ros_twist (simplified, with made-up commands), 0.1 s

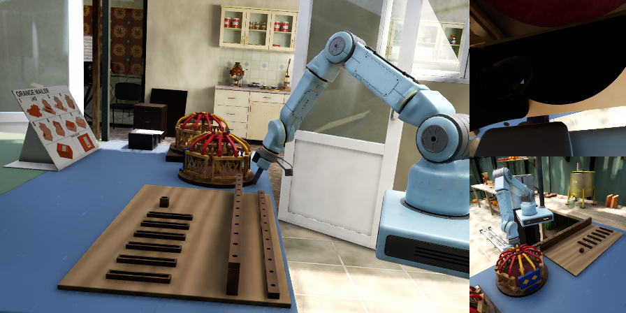R 604 -226 17, 37 7 -93, 19 -98 0, 72. Base. Camera 188 1093 393, 35 -91 -21, -93 -37 7

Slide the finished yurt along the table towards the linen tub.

twist: {linear: {x: 0.003, y: 0.001, z: 0.000}, angular: {x: 0.00, y: 0.00, z: 0.00}}
gripper: {position: 0.072}
cmd_vel: {linear: {x: 0.000, y: 0.000}, angular: {z: 0.00}}
